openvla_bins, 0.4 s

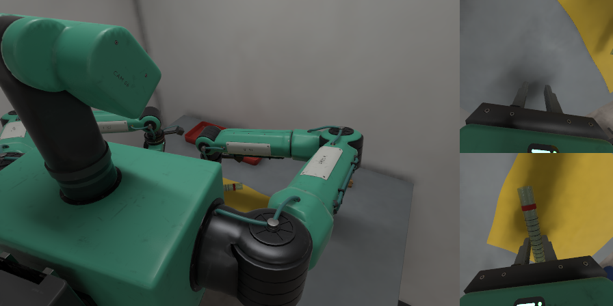R -54 124 965, 3 79 62, 12 61 -78, 25. L -261 51 1054, 4 79 62, 11 61 -78, 34. Base. Camera 1627, -4 -79 -62

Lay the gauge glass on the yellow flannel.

127 128 128 128 128 128 45 127 128 128 128 128 128 79 106 181 95
